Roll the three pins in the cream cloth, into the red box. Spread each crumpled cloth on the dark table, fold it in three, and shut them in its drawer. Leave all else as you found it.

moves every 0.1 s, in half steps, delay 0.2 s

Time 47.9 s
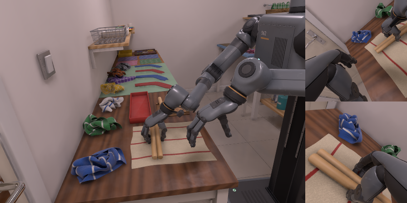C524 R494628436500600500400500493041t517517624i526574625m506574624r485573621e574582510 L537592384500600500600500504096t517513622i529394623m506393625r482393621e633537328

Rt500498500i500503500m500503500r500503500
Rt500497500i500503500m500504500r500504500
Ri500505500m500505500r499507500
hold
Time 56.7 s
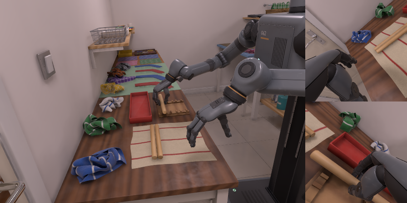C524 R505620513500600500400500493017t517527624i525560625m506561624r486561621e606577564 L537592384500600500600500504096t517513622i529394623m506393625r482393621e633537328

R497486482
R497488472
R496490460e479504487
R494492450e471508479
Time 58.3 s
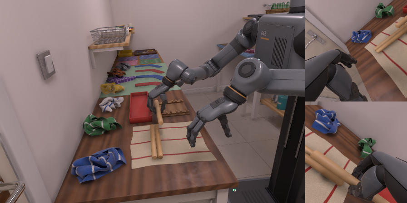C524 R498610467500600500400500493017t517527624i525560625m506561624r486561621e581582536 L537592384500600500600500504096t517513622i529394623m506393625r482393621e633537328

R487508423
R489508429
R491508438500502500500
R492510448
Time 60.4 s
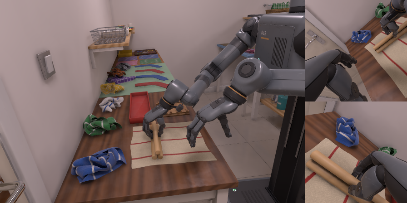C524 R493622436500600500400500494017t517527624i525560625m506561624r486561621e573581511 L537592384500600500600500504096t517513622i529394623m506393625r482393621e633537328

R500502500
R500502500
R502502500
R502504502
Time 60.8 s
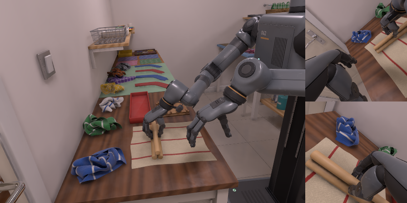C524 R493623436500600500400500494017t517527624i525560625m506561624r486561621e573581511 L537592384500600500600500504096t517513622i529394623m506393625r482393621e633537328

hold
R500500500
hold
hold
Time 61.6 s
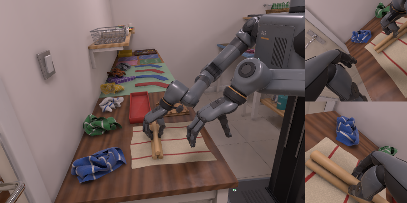C524 R493623436500600500400500494017t517527624i525560625m506561624r486561621e573581511 L537592384500600500600500504096t517513622i529394623m506393625r482393621e633537328

Rt501508498i500495498m500499499r500499500
Rt499500500i500501500m500501500r500501500
Rt499499500
Rt500499500i500501500m500502500r500502500
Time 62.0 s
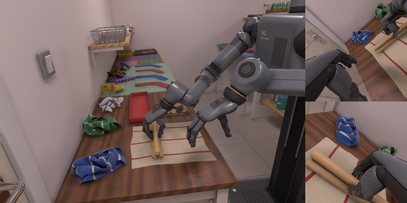C524 R493623436500600500400500494018t517527624i525560625m506561624r486561621e573581511 L537592384500600500600500504096t517513622i529394623m506393625r482393621e633537328

Rt500498500i500502500m500502500r500502500
Rt500497500i500503500m500504500r500504500
Ri501507499m500505500r499506500
Rt500499500i501506500
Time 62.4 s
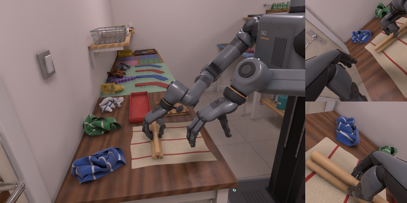C524 R493623436500600500400500494023t517524624i525563625m506564624r486563621e573581511 L537592384500600500600500504096t517513622i529394623m506393625r482393621e633537328

Rt500502500i500504500
Ri500501500
hold
hold
hold
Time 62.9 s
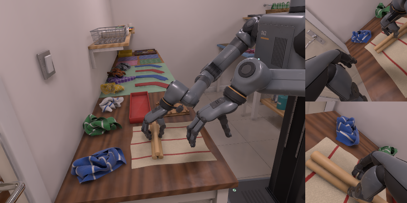C524 R493623436500600500400500494028t517524624i526569625m506568624r485569621e573581511 L537592384500600500600500504096t517513622i529394623m506393625r482393621e633537328

hold
hold
R500488500
R500478502
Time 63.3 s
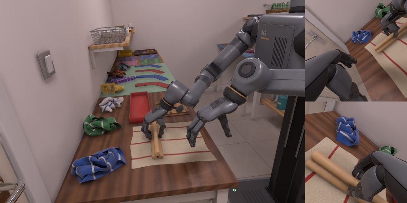C524 R493623436500600500400500494028t517525624i526569625m506568624r485569621e573581511 L537592384500600500600500504096t517513622i529394623m506393625r482393621e633537328

R500470502500498500500
R500468500
R500470500
R500474500
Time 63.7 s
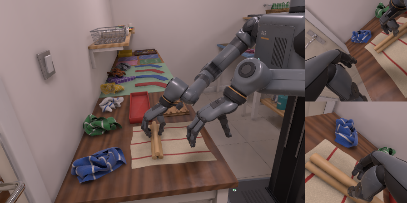C524 R494620437500600500400500494028t517525624i526569625m506568624r485569621e573580511 L537592384500600500600500504096t517513622i529394623m506393625r482393621e633537328

R500486500
hold
R500500500
hold
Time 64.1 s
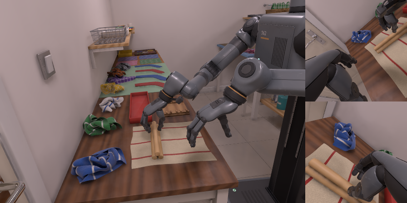C524 R493614436500600500400500493028t517525624i526569625m506568624r485569621e572579511 L537592384500600500600500504096t517513622i529394623m506393625r482393621e633537328

R500498502t500499499i500501500m500501500r500501500 L498500500t500498501i500502501m500503500r500503500
R495496512 L484502503t500492502i499508501m500508500r501508500
R489494522t500499500m500501500 L470506509500498500500t500489501i499511501m500512500r501512500
R485494527502498500500 L459508512t500489501i499512500m500512500r501512500
R485492531 L453510516t500489500i499511500m500512500r501512500
R485492531500500500500 L451510516500498500500t500489500i499512500m500512500r501512500
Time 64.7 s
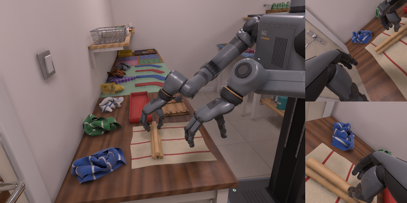C524 R493613439500600500400500493029t517524623i526570625m506569624r485570621e571579513 L534593384500600500600500505087t517505624i528403625m506401625r483401621e630540328

R482494533 L451512518t500489500i499512500m500512500r501512500
R482494533 L447512520t500489500i499512500m500512500r501512500
R481494531 L445514520t500490500i499512500m500512500r501512500
R481496531 L443516521500498502500t500491500i500505500m500507500r500505500
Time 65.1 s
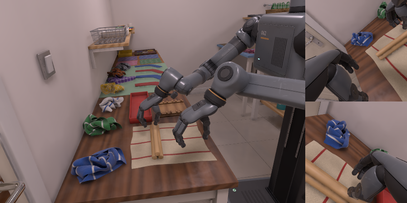C524 R489612445500600500400500493030t516524624i526570625m506569624r485570621e571578517 L525595387501600500600499506061t517493624i527416625m506415625r484415621e619550331

R481498529 L443518521t500491500i500505500m500505500r500505500
R481498527 L443518523t500498500i500504500m500502500
R479498525 L441518523t501488497i499510498m500506499r500503500
R479500521e492488510 L441520523t500498500i500501500m500502500
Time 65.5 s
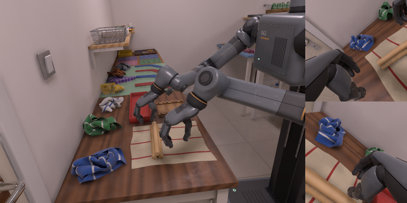C524 R485611452500600500400500493030t516524624i526570625m506569624r485570621e571578520 L511599393501600500600499507035t517480624i526428625m506428625r485427621e607558337

R479500519 L439522525t500491498i500504499m500503499
R477502515 L437520529500498502500t499503501i500496501m500499500
R475504513 L433520531
R473506511 L430520533e444504550
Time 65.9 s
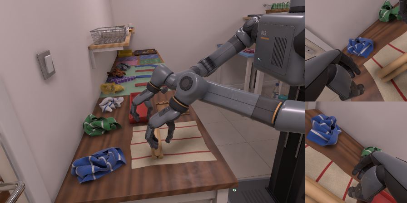C524 R480611457500600500400500493030t516524624i526570625m506569624r485570621e570575522 L498604398501600500600499507024t517473623i525434624m506432624r485430621e596563345

R473510511 L432522535
R477514511 L438522533
R482514509 L447524528
R486514505 L461526520
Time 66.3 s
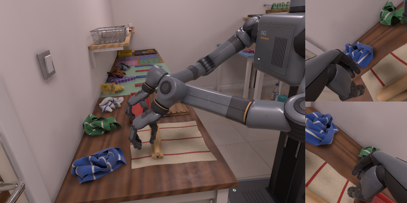C524 R474613459500600500400500493030t517524624i526570625m506569624r485570621e568574520 L483608405501600500600499507028t517475624i526431625m506431624r485430621e584565356

R492516502 L473528513
R496522500 L488532505
R500528500 L496538502
R500532500 L500542500
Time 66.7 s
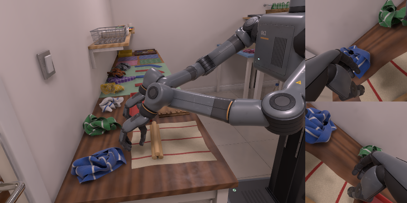C524 R471616461500600500400500493030t517524624i526570625m506569624r485570621e567573519 L474614410500600500600500507028t517476624i526431625m506431624r485430621e578566366

R500532500 L500540498
R500522500 L502524500
L502508500
hold
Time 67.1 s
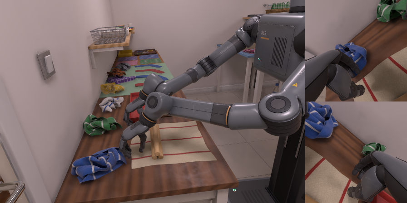C524 R471622461500600500400500493030t517524624i526570625m506569624r485570621e568574518 L474622410500600500600500507028t517476624i526431625m506431624r485430621e578569368

R502498500
hold
hold
hold
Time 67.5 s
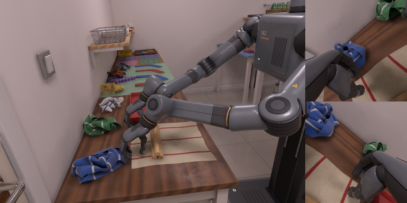C524 R471624461500600500400500493030t517524624i526570625m506569624r485570621e568575517 L474624411500600500600500507028t517476624i526431625m506431624r485430621e578569368

R502502500 L500502500
R502506500 L502506500
R504510500500498500500 L504510500
R504512500 L504510500
R504510500 L504510500
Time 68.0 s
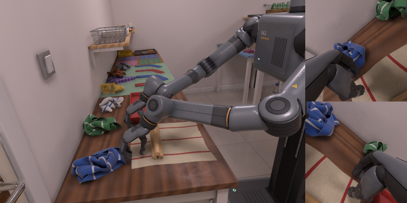C524 R471624461500600500400500493030t517524624i526570625m506569624r485570621e568575517 L474624410500600500600500507028t517476624i526431625m506431624r485430621e578569368

R504510500 L504512500
R504510500 L504512500
R502510500 L504510500
hold
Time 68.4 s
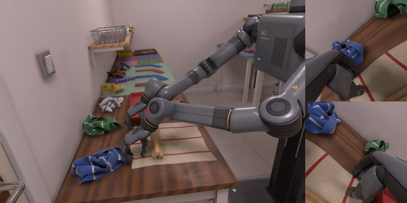C524 R472627461500600500400500492030t517524624i526570625m506569624r485570621e569576518 L475627410500600500600500507028t517476624i526431625m506431624r485430621e579570368

R502502500
hold
hold
hold
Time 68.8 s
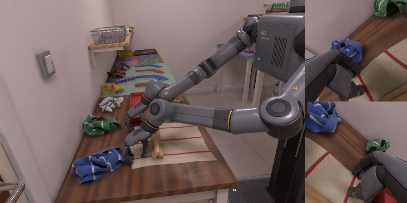C524 R472628461500600500400500492030t517524624i526570625m506569624r485570621e570576517 L475628410500600500600500507028t517476624i526431625m506431624r485430621e580571368

R500502500 L500502500
R500504500 L500504500
R500506500 L500504502
R500506500 L500504502
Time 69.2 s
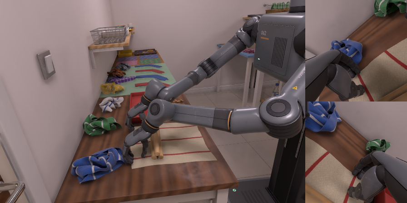C524 R472628461500600500400500492030t516524624i526570625m506569624r485570621e570577517 L475628410500600500600500507028t517476624i526431625m506431624r485430621e580571368

L500506500
R500508500t501501500 L500508500
L500508500
hold
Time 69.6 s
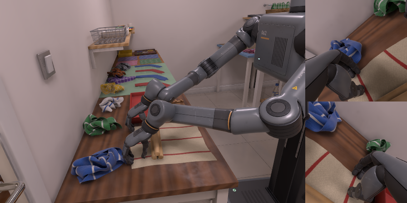C524 R472628461500600500400500492030t516524624i526570625m506569624r485570621e570576517 L475629411500600500600500507028t517476624i526431625m506431624r485430621e580571369

hold
L500508500i500499500
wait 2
Rt501505500i500496500m500496500r500495500 Lt500495500i500505500m500504500r500505500
R502508500 L502508500
R504508500t500505500i500495500m500496500r500495500 L504510500t500495500m500504500r500505500
Rt501505500i500495500m500495500r500495500 L504510498t501495500i500505500m500504500r500505500
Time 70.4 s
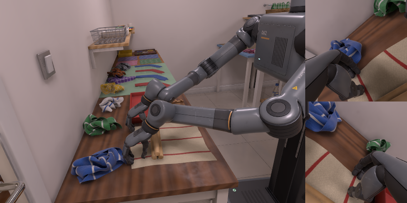C524 R473628461500600500400500492026t516525624i525568625m506567624r486567621e570576517 L475629411499600500600501507025t516474624i525433625m506433624r486433621e580572369

R502508502t501505500i500495500r500495500 L504508498t501495500i500505500m500504500r500505500
R504508502t501505500i500495500m500495500r500495500 L504508498t501495500i500505500m500504500r500506500
Rt500506500i500495500m500495500r500495500 L504510498t500494500i500505500m500504501r500506500
R502508502t500506500i500495500m500495500r500495500 L504510500t500494500i500505500m500504501r501506500
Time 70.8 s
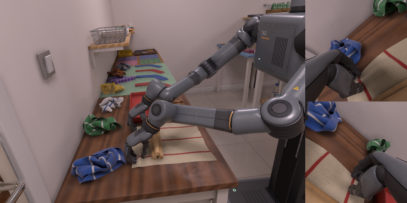C524 R474628461500600500400500492016t516529624i525562625m506562624r486561621e570577518 L476629411500600500600500507015t517470624i525439625m506438624r486439621e580572369

R502510502t500507499i500495500m500495500r500495500 L504508498t500494500i499505500m500505500r501506500
R502510502t501507499i499495500m500495500r500495500 L504510498t501493500i499506500m500506500r501506500
R502510502t501507499i499494500m500495500r500495500 L502510498t501493500i499506500m500506500r501506500
R502508502t501506500i499494500m500495500r501494500 L502508498t500492499i499506499m500506499r500505499
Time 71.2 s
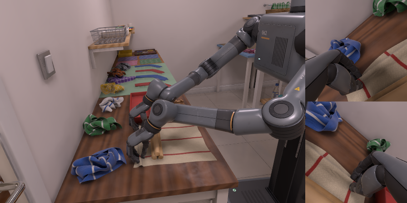C524 R475628461500600500400500492005t516534624i524556625m506556625r487555621e571577518 L478629411500600500600500507004t516465624i524445625m506444625r487447621e581572368

R502508502t500505500i499494499m500495500 Lt501491499i500505499m500506500
R502510502t500506500m500495500 Lt502486495i499508497m500504498
Rt501507498i499494498m500497499 L502510498t503476491i499514495m500506497
Rt502518494i499488496m500494497 Lt504467486i498519492m500509495
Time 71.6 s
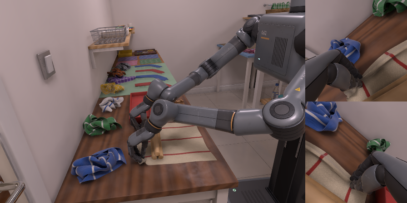C524 R475628461499600500400499492000t517539624i524552625m506551625r487549621e571578519 L478629411500600500600500507000t516462625i524447626m506449625r487452621e581572367

R500510502t504527488i499483492m500491495 L500508498
Rt504530487i498481492m500490495
hold
hold
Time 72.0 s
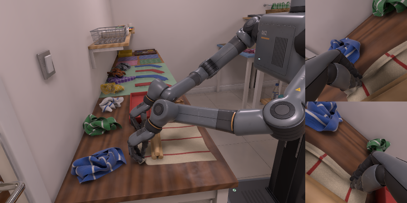C524 R475628461499600500400499492000t516540624i524550625m506550625r487548621e571578519 L478629411500600500600500507000t516460625i524448625m506450625r487452621e581572367

hold
hold
Lt505469486
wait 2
R502506504 L500506496500500500500
R502504504500502502500 L502502496500500502500
R502500504500502504500 L504498496500500504500
R504494504500500506500 L506492498500500506500
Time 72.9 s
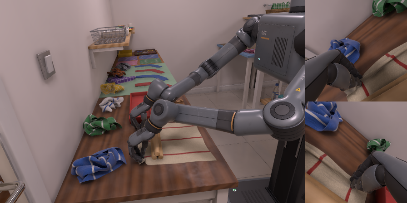C524 R475628461500600500400500492000t516540624i524549625m506550625r487548621e571578519 L478629411499600500600501507000t516460625i524448625m506450625r487452621e581572367

R506490504500500506500 L506490498500500506500
R506488504500500506500t505529487 L504486498498500506500
R506488502500500506500 L504488498498500506500
R506490502500502506500 L506490498500500506500
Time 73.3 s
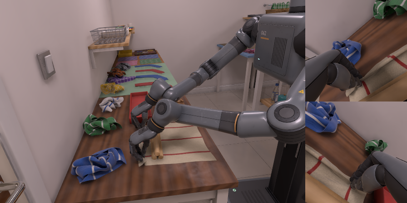C524 R476627461496600500400496493000t516540624i524549624m506550625r487548621e573579521 L479628411496600500600504507000t515460625i524448625m506450625r487452621e583573365

R504490502500502506500 L506490498500500506500
R504490502500500504500 L504490498
L502494498500500502500
L500498498500500502500
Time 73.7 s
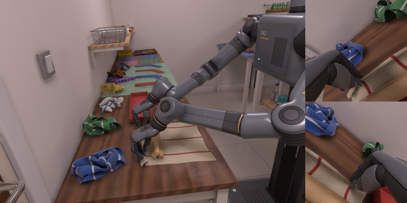C524 R477624461491600499401491493000t516540624i524549624m506550625r487548621e574581523 L480625411491600499599509507000t515460625i524448625m506450625r487452621e585574364

hold
hold
hold
hold
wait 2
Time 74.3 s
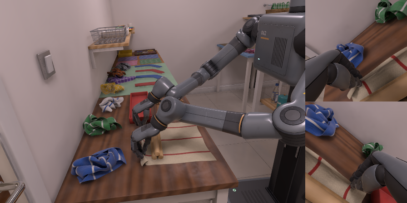C524 R477624461491600499401491493000t516540624i524549624m506550625r487548621e575581523 L480624411490599499599510507000t515460625i524448625m506450625r487452621e586574363

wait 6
R502498502500500502500 L502498498
R504496502500500506500 L504494498500500504500
R506494502500500508500 L506492500500500508500
R508492500500500510500 L508490500500500510500
R508490500500500510500 L508490498498500510500
R510492500500500510500 L510492498498500510500
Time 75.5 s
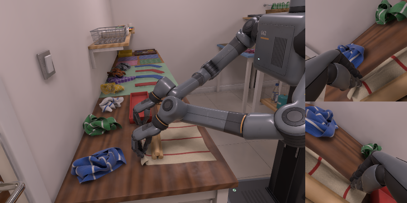C524 R478623461487599499401487493000t516540624i524549624m506550625r487548621e576582525 L481623411487599499599513507000t515460625i524448625m506450625r487452621e587574362

R510492500502500510500 L510494500500500510500
R510492502502500510500 L510492500500498510500
R510494502500500510500 L510494500500498510500
R510496502499500512500 L510492500500500510500
